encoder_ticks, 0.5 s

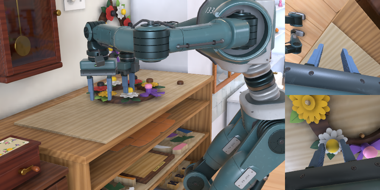R joints 67 46 -75 108 -106 93 -95, 432 -189 67, 0 0 -100, -44 -90 0, 39. L joints 90 42 -90 98 -90 90 -32, 477 181 145, 0 0 -100, 100 2 0, 46. Torso joints 334. Base. Camera 235 1350 492, 9 -96 -28, -100 -8 -4
2808,2568,1198,3276,843,3111,972,39,3077,2524,1026,3167,1029,3075,1679,46,334,0,0,2048

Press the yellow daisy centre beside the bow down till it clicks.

2818,2569,1205,3281,854,3124,970,37,3077,2524,1026,3167,1029,3075,1679,46,334,0,0,2048
